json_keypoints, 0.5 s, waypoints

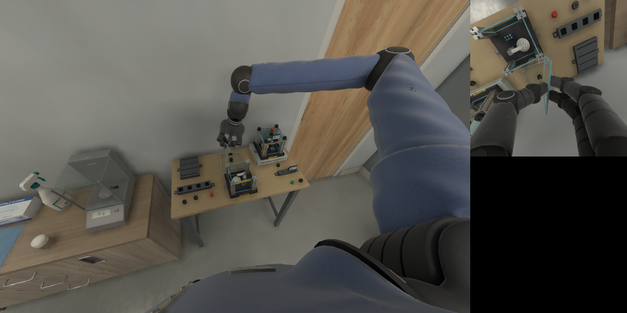R 719 -138 288, 26 12 -96, 42 88 23, 0, tips 0 -12 176, 15 8 177, -15 8 177. Base. Head -14 48. Camera 134 -26 857, 64 -16 -75, -25 -97 0
{"arm": {"points": [687.9, -152.4, 403.1, 715.2, -146.3, 286.0, 723.5, -128.7, 290.6], "thumb": [0.0, -11.9, 175.7], "index": [15.2, 8.4, 176.8], "middle": [-15.2, 7.9, 177.0]}, "base": [0.0, 0.0, 0.000], "head": [-0.250, 0.838]}

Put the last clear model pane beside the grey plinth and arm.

{"arm": {"points": [631.3, -243.4, 418.8, 644.3, -244.9, 299.1, 645.4, -225.0, 300.7], "thumb": [0.0, 5.5, 167.0], "index": [15.2, -2.4, 172.5], "middle": [-15.2, -3.9, 172.3]}, "head": [-0.249, 0.838]}
